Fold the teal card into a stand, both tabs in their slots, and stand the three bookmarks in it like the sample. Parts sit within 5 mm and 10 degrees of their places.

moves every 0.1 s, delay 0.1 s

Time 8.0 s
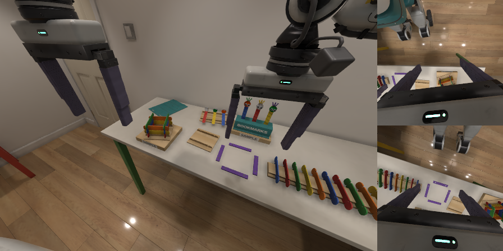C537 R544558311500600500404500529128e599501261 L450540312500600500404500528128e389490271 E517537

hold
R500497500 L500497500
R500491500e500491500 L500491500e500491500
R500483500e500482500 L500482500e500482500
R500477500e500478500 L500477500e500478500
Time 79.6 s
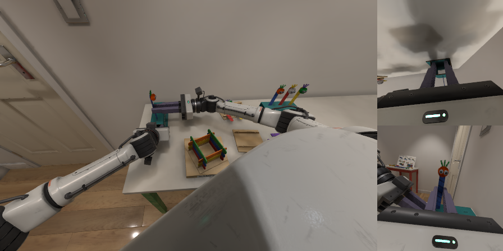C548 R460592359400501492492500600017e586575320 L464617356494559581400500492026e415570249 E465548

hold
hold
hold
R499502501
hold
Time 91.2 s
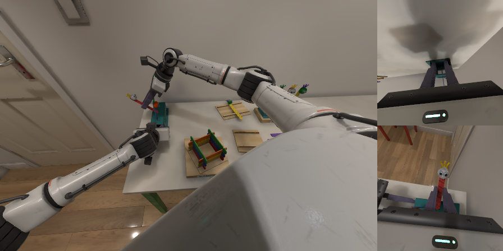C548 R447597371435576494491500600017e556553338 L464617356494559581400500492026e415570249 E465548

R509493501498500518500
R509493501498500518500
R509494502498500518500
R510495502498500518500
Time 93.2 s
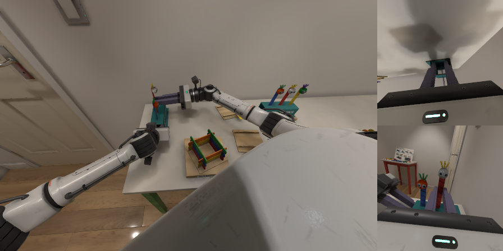C548 R459592372401512492492500600017e576579322 L464617356494559580400500492026e415570249 E465548

R500518501
R500521501
R500520501
R500514501
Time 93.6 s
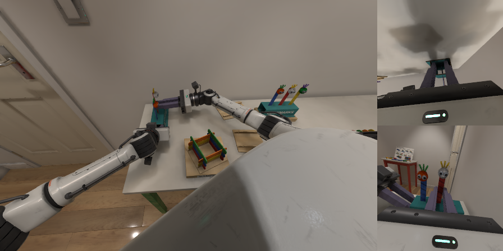C548 R459599372401512491491500600017e573582320 L464617356494559580400500492026e415570249 E465548

R500508501500500500525
R500504501
hold
hold
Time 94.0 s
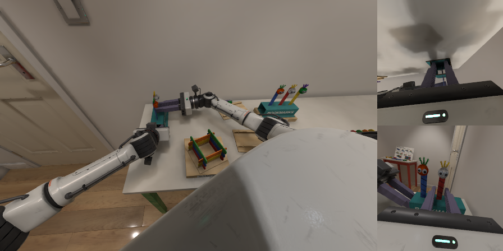C548 R459601372401512491491500600042e573583320 L464617356494559581400500492026e415570249 E465548

R501501501500500498500
R508501502501500492500
R516501502501500485500
R520501502501500482500
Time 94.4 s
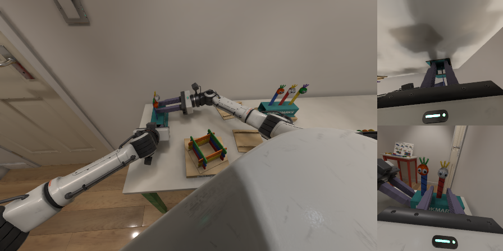C548 R463601372403524492491500600042e578578322 L464617356494559581400500492026e415570249 E465548

R522501502501500482500
R527501503499501482500
R532501504496502483500
R537501504492504485500
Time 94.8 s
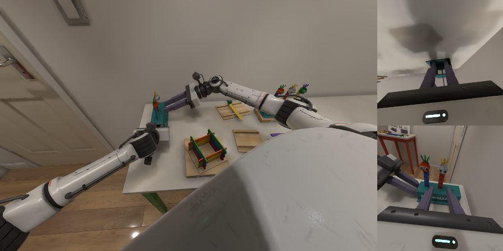C548 R475601373413549493494504600042e587565326 L464617356494559580400500492026e415570249 E465548

R541500504489506487500
R543499504489508488500
R543498505489508488500
R544498505489508488500
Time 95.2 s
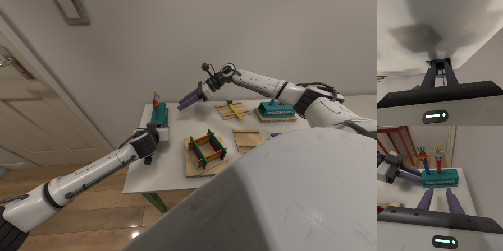C548 R496600375424565493510522597042e596555324 L464617356494559580400500492026e415570249 E465548

R544498505490509488500
R543498504491510487500
R542498504491510487500
R541497505491510488500
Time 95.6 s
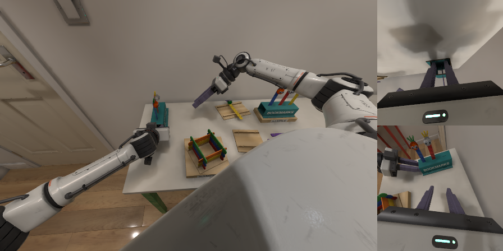C548 R513599377435576494527530591042e602547321 L464617356494559580400500492026e415570249 E465548

R541498506491510488500
R540498506492511488500
R539499505493512488500
R538499505493512487500
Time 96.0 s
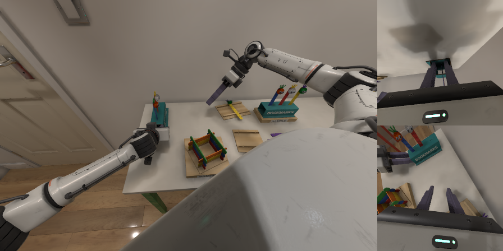C548 R531598379449586494548534581042e605543319 L464617356494559580400500492026e415570249 E465548

R536500505494512487500
R534501506495512488500
R532502506495512488500
R530502506495513488500
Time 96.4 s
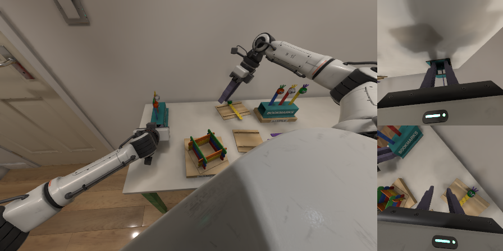C548 R547597381465593495568529567042e606541319 L464617356494559580400500492026e415570249 E465548

R527504506496513488500
R525505506497513487500
R523507506498514487500
R520508506498514488500
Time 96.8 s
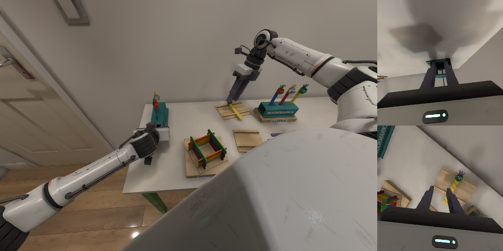C548 R559599383482598496585517549042e605541320 L464617356494559581400500492026e415570249 E465548

R517509506498513488500
R513511507499513488500
R510511506500512490500
R506508504501508493500
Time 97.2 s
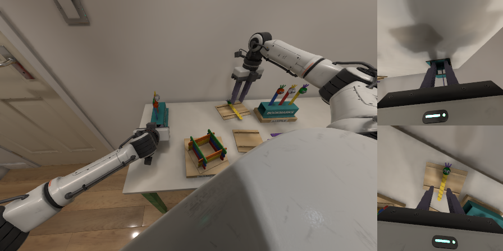C548 R565603386498600496595503531042e601543322 L464617356494559581400500492026e415570249 E465548

R503504502
hold
R500501501
R500501501499500500500
hold
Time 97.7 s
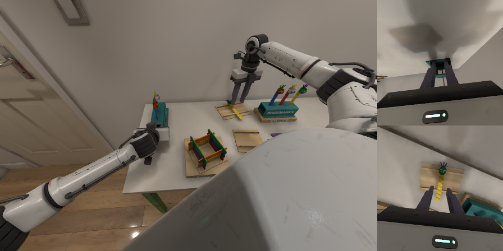C548 R566604386501600497596500528042e601544323 L464617356494559580400500492026e415570249 E465548

R499501501
R499504501
R500521500499500499500
R500538499497500499500
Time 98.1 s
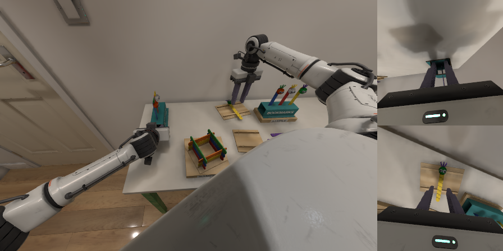C548 R566606386501600496596500528042e601545323 L464617356494559580400500492026e415570249 E465548

R500536499
R500523500499500500500e499502500
R500510501
R500503501
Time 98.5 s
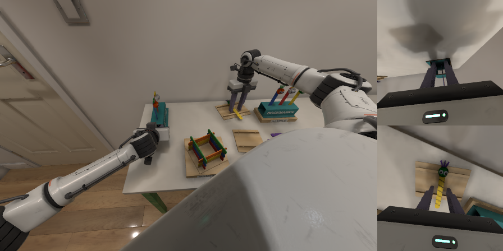C548 R566619385502600493596500528042e599547323 L464618356494559580400500492026e415570249 E465548

hold
R500501501500500500460
R499501501500500500460
R499501500500500500460
hold
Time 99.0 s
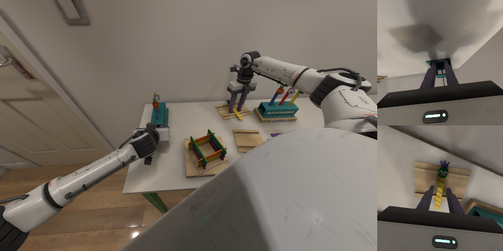C548 R566619385502600494596500528042e599547323 L464618356494559580400500492026e415570249 E465548

R500500501
R500500501499500500478
R498498500
R487485498500496502500
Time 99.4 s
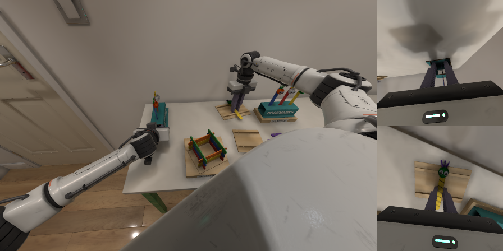C548 R566618385502600493596500528017e599547324 L464618356494559580400500492026e415570249 E465548

R475472495501492504500
R462472492500489506500
R452479491500486508500
R447484492501484509500
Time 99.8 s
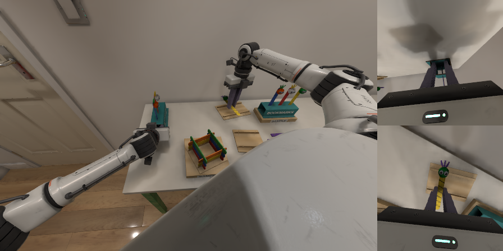C548 R553608383495600494591507541017e597546325 L464618356494559580400500492026e415570249 E465548

R447484495501484509500
R446484498501484509500
R446484500502484509500
R446484502503484509500
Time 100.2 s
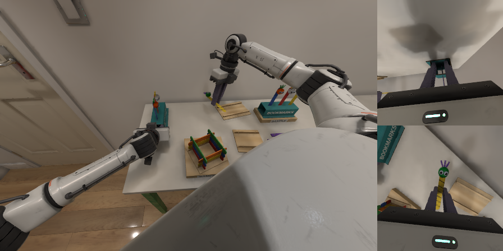C548 R529600380483598493576517563017e588548330 L464618356494559580400500492026e415570249 E465548

R446485504504484509500
R447486506505484509500
R447487508505484509500
R447489509505485509500
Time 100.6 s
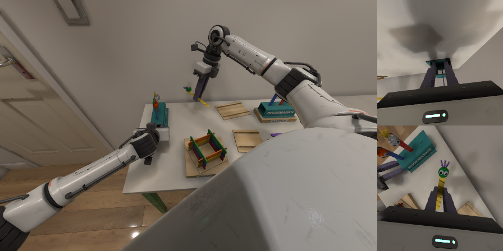C548 R505593382472596494555522580017e574548336 L464618356494559580400500492026e415570249 E465548

R447491509506485509500
R448493509507485509500
R448496509507486509500
R448498508508486509500
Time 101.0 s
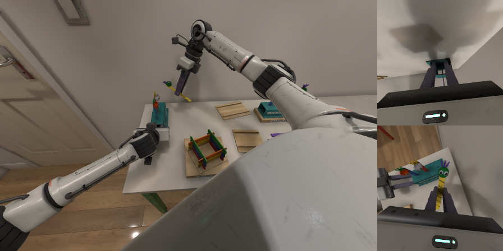C548 R482589385460592494532520593017e557548339 L464618356494559580400500492026e415570249 E465548

R449500506508486509500
R450504503508486509500
R450507500509486510500
R451510496510487509500
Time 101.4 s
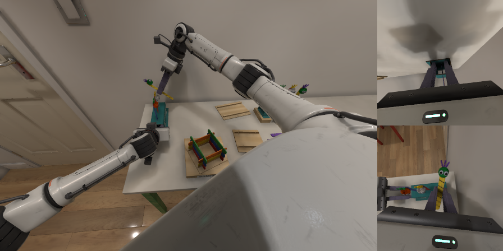C548 R459589387450586494508511599017e543548338 L464618356494559580400500492026e415570249 E465548

R456513493509488508500
R472515494506492506500
R490513498502497503500
R499508501
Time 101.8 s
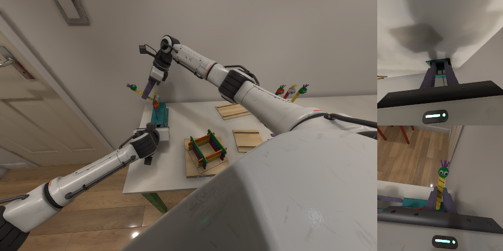C548 R444595384442581495492500600017e537552336 L464618356494559580400500492026e415570249 E465548

R500505501500500500500
hold
hold
hold
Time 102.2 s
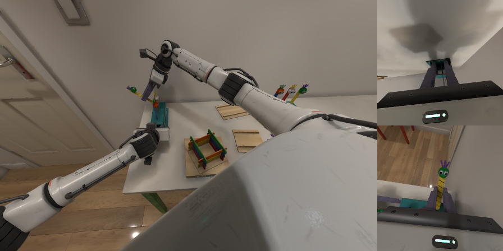C548 R444596384442581495492500600017e537552336 L464618356494559580400500492026e415570249 E465548

hold
hold
R501500501
hold
R500501501
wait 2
R501504501
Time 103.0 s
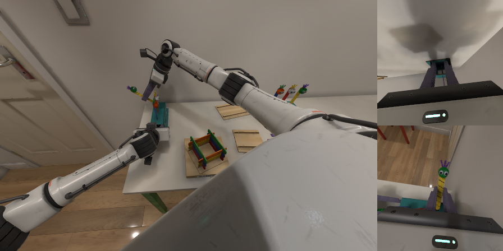C548 R444596384442581495492500600017e537552336 L464618356494559580400500492026e415570249 E465548

R503506501
R503507501
R501505501
R499504501
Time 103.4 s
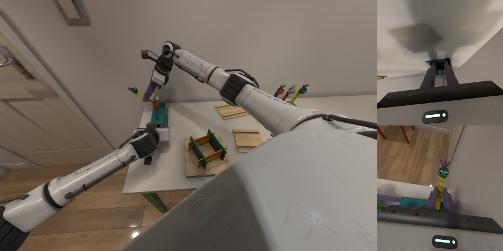C548 R445598384442581495492500600017e538554336 L464618356494559580400500492026e415570249 E465548

R500503501499500502500
R503499501499499508500
R506495501499499515500
R508492501498500518500
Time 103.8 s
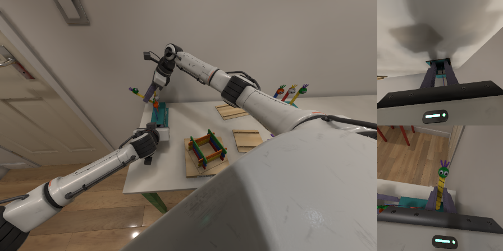C548 R446597384435576494491500600017e544558336 L464618356494559581400500492026e415570249 E465548

R508492501498500519500
R508493502498500519500
R509494502498500518500
R510495502498500518500
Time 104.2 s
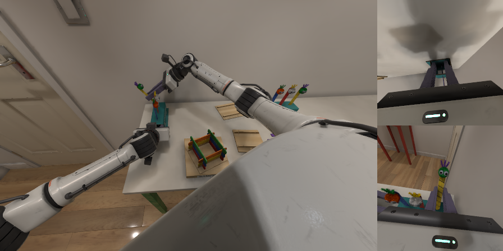C548 R450593385415551493491500600017e556567333 L464618356494559581400500492026e415570249 E465548

R510496502498500519500
R510498502498500519500
R511499502499500518500
R511501502499500518500
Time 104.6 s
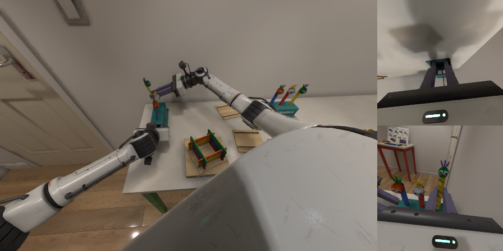C548 R455592385403525492491500600017e560577327 L464618356494559581400500492026e415570249 E465548

R510502502498500517500
R506501501499500510500
R501502500500500503500
hold
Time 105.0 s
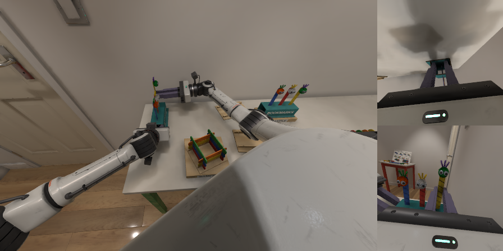C548 R458592385401508492492500600017e559581324 L464618356494559581400500492026e415570249 E465548

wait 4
R499501501
hold
hold
R499510501
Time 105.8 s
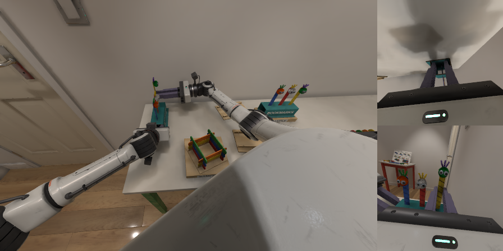C548 R458592385401508492492500600017e559581324 L464618356494559580400500492026e415570249 E465548

R500518501
R500523501500500499500
R500521501
R499515501
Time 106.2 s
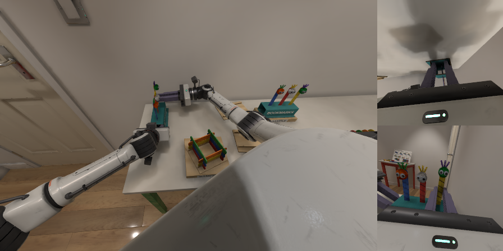C548 R458599385401509491491500600017e556582324 L464618356494559580400500492026e415570249 E465548

R499509501500500499525
hold
hold
hold
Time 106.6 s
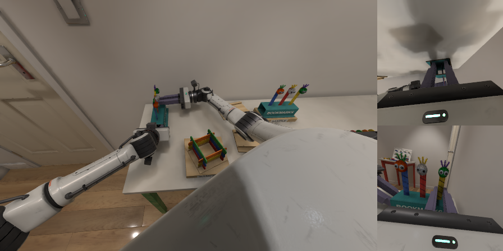C548 R458602385401509491491500600017e555582324 L464618356494559580400500492026e415570249 E465548

hold
R500501501
hold
hold
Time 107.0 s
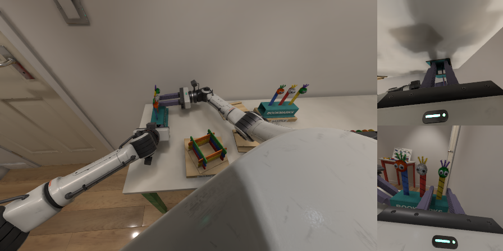C548 R458602385401509491491500600042e555582324 L464618356494559580400500492026e415570249 E465548

hold
R509501502500500493500 L498509498
R518501502501500485500 L498506497
R522501502502501482500 L498503497
R521500502501500481500 L498500496
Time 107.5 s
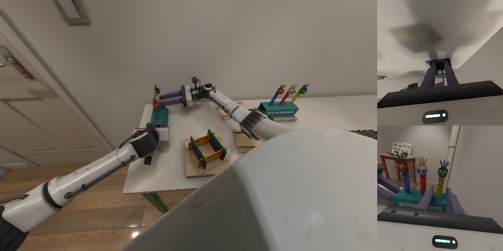C548 R463602386403524492491500600042e564579325 L464617356494560580400500492026e415570249 E465548

R520496502501500481500 L499499492
R517491501502500482500 L501498487
R513486500502499482500 L502497481e490499493
R510482501501499482500 L501496476
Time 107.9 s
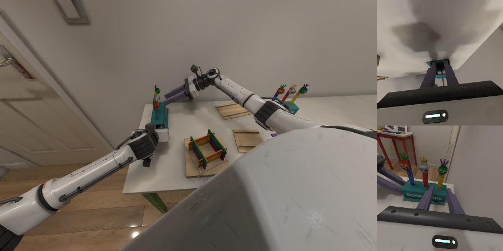C548 R471599386414551493492500600042e571568330 L464617351494561579400500492026e412569247 E465548

R509480501501500482500 L501488475
R509481500501500483500 L502480477
R506488500501500489500 L501475484
L501477490
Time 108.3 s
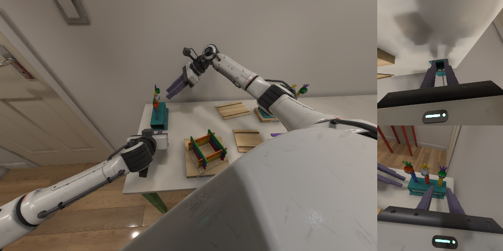C548 R475590387430571494492500600042e569558334 L465610341494561579400500492026e407568244 E465548

L500486495
hold
hold
hold
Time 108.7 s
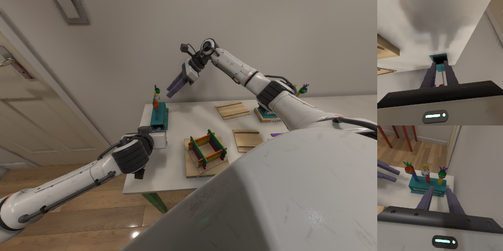C548 R475590386431572494492500600042e569558334 L465605339494561579400500492026e406566244 E465548

hold
hold
hold
R501500500
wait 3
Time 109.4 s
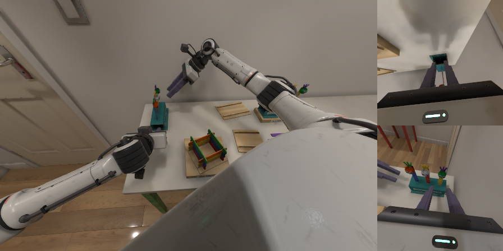C548 R475590386431572494491500600042e569558334 L465605339494561579400500492026e406566244 E465548

hold
R500500500
hold
hold
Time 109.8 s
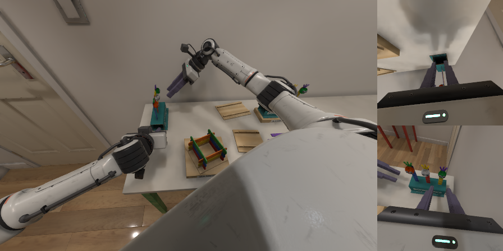C548 R475590386431572494491500600042e569558334 L465605339494561579400500492026e406566244 E465548

hold
hold
hold
hold
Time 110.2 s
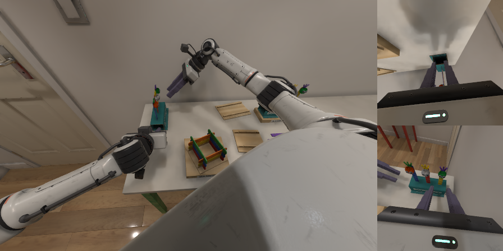C548 R475590386431572494491500600042e569558334 L465605339494561579400500492026e406566244 E465548

done
